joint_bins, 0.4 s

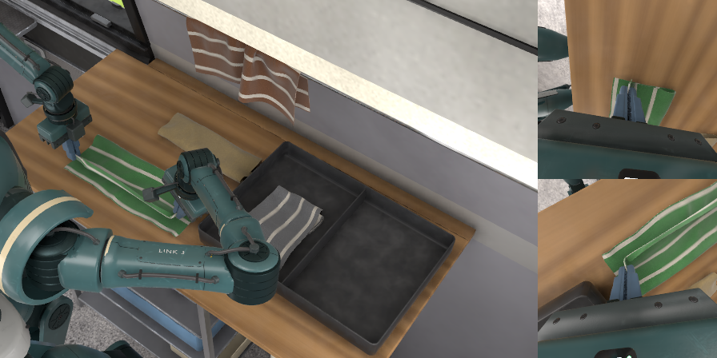R joints 82 59 -100 120 88 -61 -107, 378 -168 36, 0 32 -95, 24 92 31, 2. L joints 107 35 -126 121 90 -61 -8, 355 134 36, -2 0 -100, 100 -1 -2, 3. Torso joints 381. Base. Camera -254 -878 1290, 50 38 -78, 60 -80 0

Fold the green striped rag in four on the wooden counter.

124 128 124 134 116 128 111 0 122 127 125 130 122 131 133 3 128 128 128 128
